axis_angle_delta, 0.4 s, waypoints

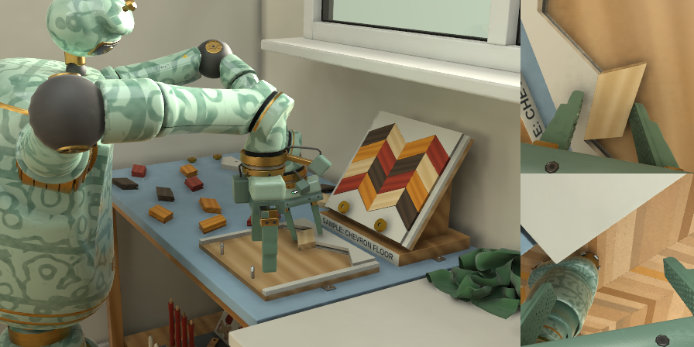R 417 -382 215, 0 0 -100, 0 -100 0, 110. L 585 113 41, 25 -4 -97, -96 13 -25, 48. Base. Camera 280 -1358 628, 13 95 -29, 99 -13 0

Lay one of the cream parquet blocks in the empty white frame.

right position: 0.0 0.0 0.0
left position: -1.1 0.3 3.4; rotation: 0.05 -0.34 -0.94 0.5; gripper: 4.8
base: 0.0 0.0 0.0
